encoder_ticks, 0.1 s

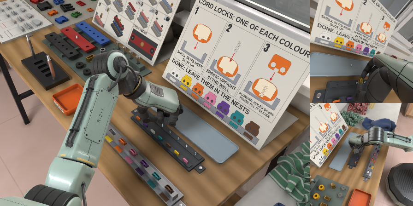R joints -13 28 86 -34 -96 59, 709 42 36, 2 1 -100, 58 -81 0, 7, tips 22 37 128, 24 73 130, 8 53 84, -14 50 74. Torso joints 585. Base. Camera 162 -255 713, 62 36 -70, 49 -87 -1
1894,2368,3027,1662,957,2722,7,22,37,128,24,73,130,8,53,84,-14,50,74,585,0,0,2048

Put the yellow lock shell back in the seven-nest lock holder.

1855,2305,3116,1640,946,2926,5,22,38,128,24,72,130,8,53,83,-14,50,74,585,0,0,2048
